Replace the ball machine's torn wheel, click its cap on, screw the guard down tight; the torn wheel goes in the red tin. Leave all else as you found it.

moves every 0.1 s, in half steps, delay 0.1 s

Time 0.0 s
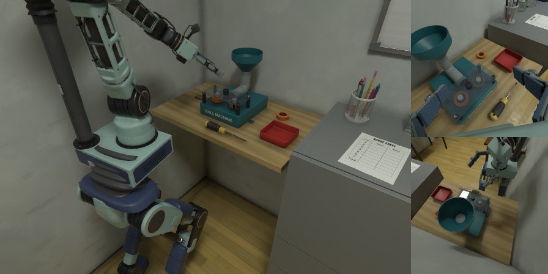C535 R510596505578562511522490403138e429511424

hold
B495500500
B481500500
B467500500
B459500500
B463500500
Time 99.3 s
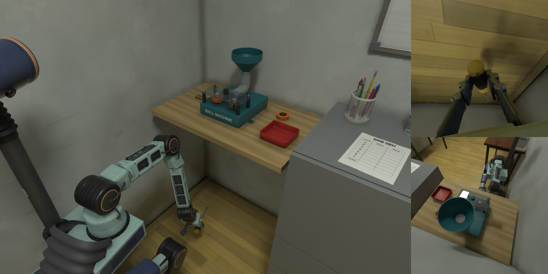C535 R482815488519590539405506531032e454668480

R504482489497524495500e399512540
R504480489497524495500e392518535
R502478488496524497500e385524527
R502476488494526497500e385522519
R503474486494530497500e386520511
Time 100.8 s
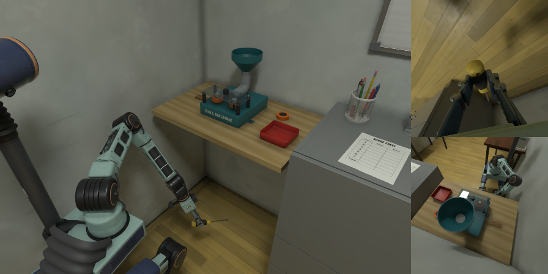C535 R485787473538592490474521594032e412649492

R503466486496526501500
R503470486496524501500
R502472490497520504500
R502472490497520504500
R500474490498518502500
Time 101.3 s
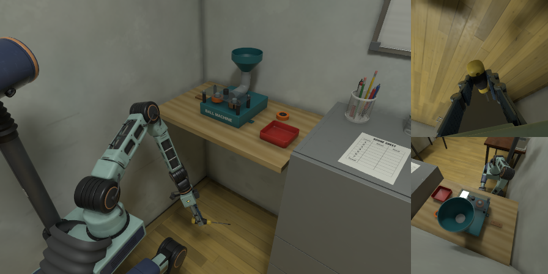C535 R486778470533592479495524597032e436630483

R500474490498518502500e549470465
R502474488498518502500e550472463
R502476490497516504500e543478465
R500480492498514502500e534482472
R501484492498512502500e524486478
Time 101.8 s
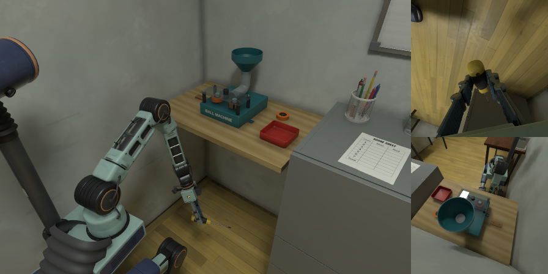C535 R486771467527592471510527596032e449622474

R501486494498508502500e517490483
R501490496500506502500e513492486
R498494498500504500500e505494493
hold
hold
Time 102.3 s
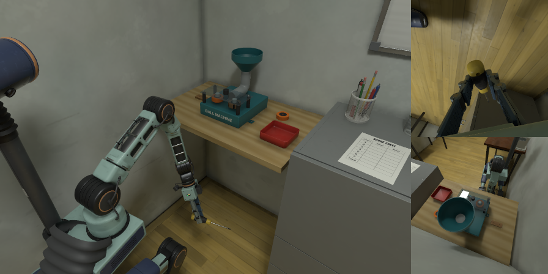C535 R486768466525592469517528595032e454619469

hold
R503486482
R505470462
R509454443
R509446428
R511438421
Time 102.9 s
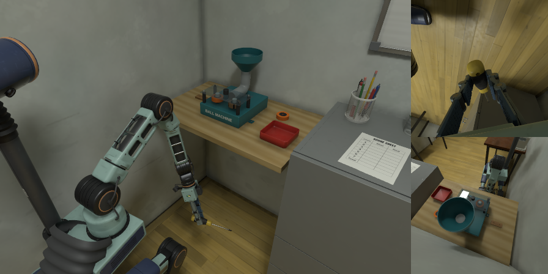C535 R487763459525592469516528595032e453613466

R510436423
R509428428500504498500
R509422439501510494500e485430430
R511412451501514492500e476428424
R511406465504516491500e460428419
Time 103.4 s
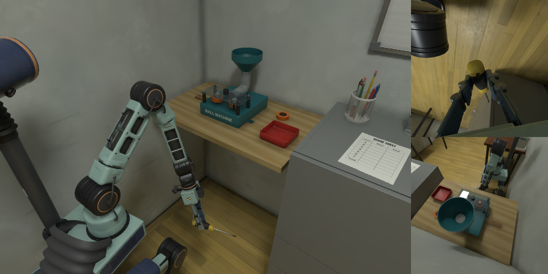C535 R490744439526592470520526595032e449595451

R510402481507520487500e450432419
R508400491507524485500
R509396498509524485500
R508400500509524485500
R508400500509524485500
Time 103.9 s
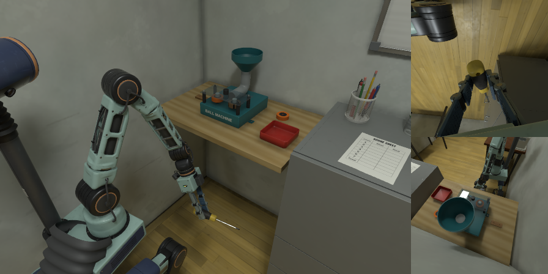C535 R492717434531591471540515591032e435577429

R508402500507524485500
R508412500507520487500
R506424499506518489500
R504444499503514493500
R504464501501508494500
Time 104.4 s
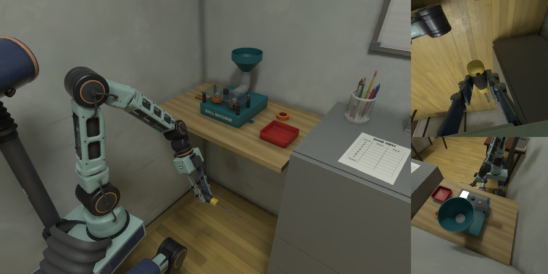C535 R494692433536589472558503581032e419570412

R504482501501504496500
R502494500
R500500500
hold
hold
R500496500
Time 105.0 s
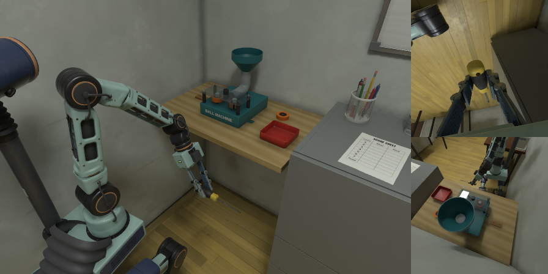C535 R495687433537588471561500579032e417570410

R500486500e500486500
R500476500e502474500
R500468500e502464502
R500460500e500460500
R500450502e496456497
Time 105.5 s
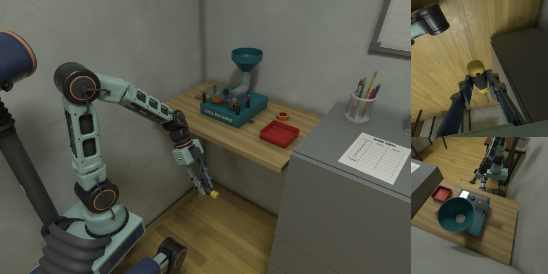C535 R495683433537588471561500579032e417565410

R500448498e497458495
R500450500e496458497
R500456500e500458500
R500458502e502458502
R500460500e502458502
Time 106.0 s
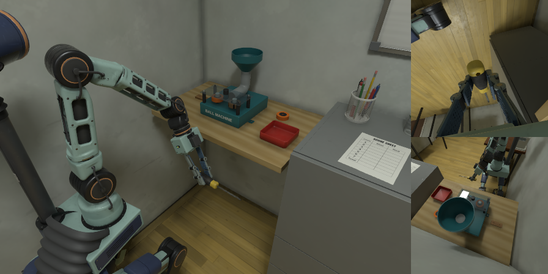C535 R494669434537588471561500579032e416553409

R500458500e500458500
R500458500e502458500
R500458500e500458500
R500456500e500458500
R500458500e500458500
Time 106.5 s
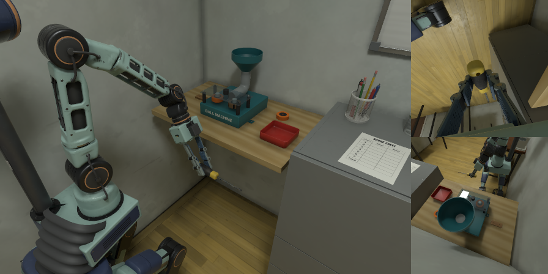C535 R494658433537588471561500579032e416542409

R500458500e500458500
R500462500e502460502
R500460500e502460502
R500458500e500458500
R500454500e498458500
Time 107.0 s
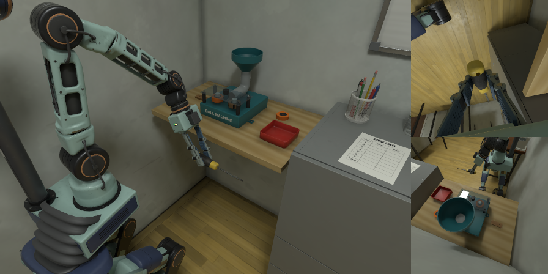C535 R494647433537588471561500579032e416531409

R500458500e500458500
R500460500e502458502
R500458498e502456500
R500456500e500458500
R500456500e500458500
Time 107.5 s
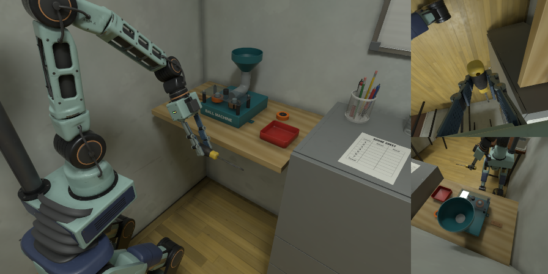C535 R494635433537588471561500579032e416519409

R500462502e504460503
R500472500e507460507
R500482500e505472507
R500490500e502486502
hold
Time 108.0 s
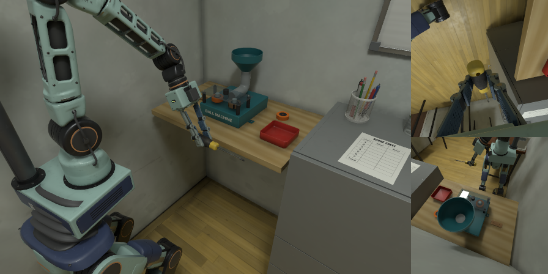C535 R495626434537588471561500579032e417509410

hold
hold
hold
B506500500
B519500500
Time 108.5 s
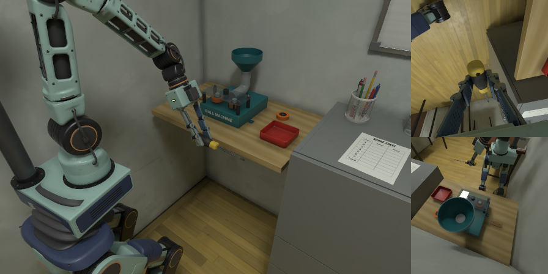C535 R495626433537588471561500579032e417508410

B534500500
B547500499
B554500499
B552500499
B545500500
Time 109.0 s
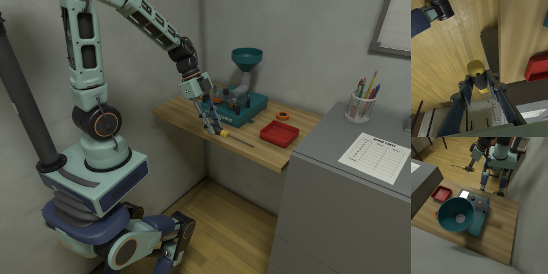C535 R506626452537588471561500579032e426508426

B534500500
B518500500
hold
hold
hold
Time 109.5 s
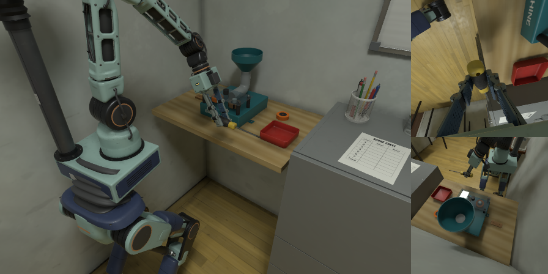C535 R512626463537588471562500579032e434508440

hold
hold
R499500504
R492504519
R487506538
R480510561
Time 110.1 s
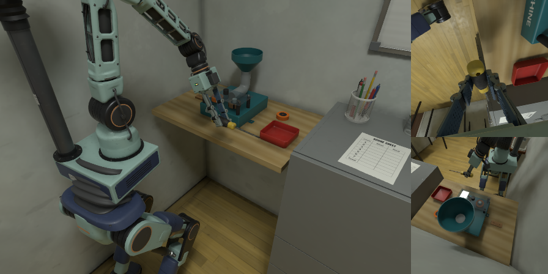C535 R511626464537588471562500579032e434508440

R475514577
R472518584
R472524584
R480542572502500500500
R491560557
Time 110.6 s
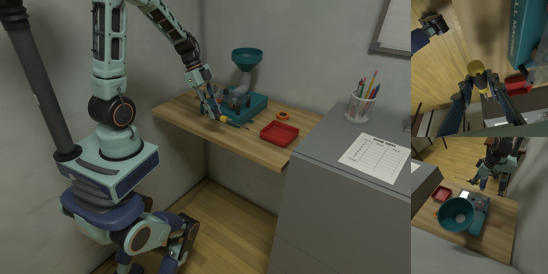C535 R504631484537588470562501579032e439511451

R502564535
R505560517
R503548505
R500532500
R500516498
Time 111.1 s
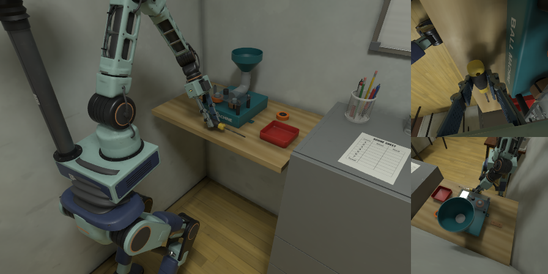C535 R504646492537588471562500579032e447517466

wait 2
R500498500
hold
R500502500
R500504500
R500506500
